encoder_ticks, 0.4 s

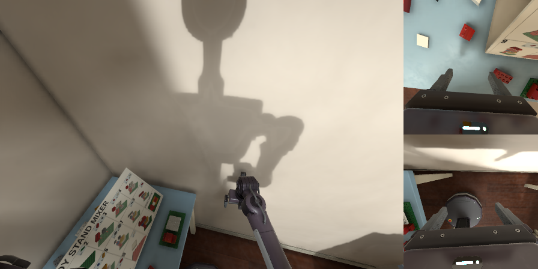R joints -4 1 -15 97 6 -93 9, 421 -139 148, 0 0 -100, 0 -100 0, 110. L joints -10 80 -88 120 10 -37 -10, 31 291 92, -1 -5 -100, 100 -5 0, 82. Torso joints 916. Base. Camera 135 10 873, 73 7 -68, 10 -99 0
2006,2064,1875,3155,2120,985,2150,110,1933,2959,1044,3419,2162,1628,1940,82,916,0,0,2048

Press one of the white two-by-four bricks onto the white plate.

2007,2063,1875,3153,2120,985,2150,110,1844,3007,1020,3277,2298,1833,2334,82,916,0,0,2048
